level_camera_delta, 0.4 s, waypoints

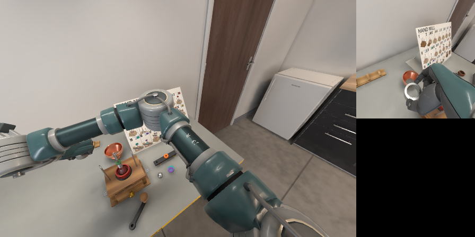R -379 386 289, -37 91 21, 48 0 87, 25, tips 15 19 124, 15 73 125, 6 45 63, -10 42 56, -22 42 51. Base. Camera 587, 0 61 79, 100 0 0

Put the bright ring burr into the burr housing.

R600438484499539500485t501514497i502485497m500500500r500500500l500500500 B500500500
